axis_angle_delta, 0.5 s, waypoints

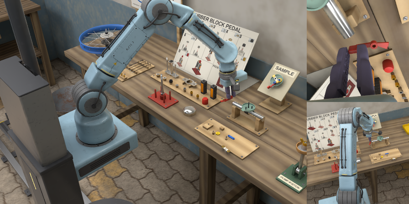R 560 -249 909, 6 -11 -99, -95 28 -9, 12. Camera -431 -1065 1768, 49 66 -57, 77 -63 -7

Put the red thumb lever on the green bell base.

position: -0.9 -2.6 2.3; rotation: 0.14 -0.07 -0.99 47.8; gripper: 0.9
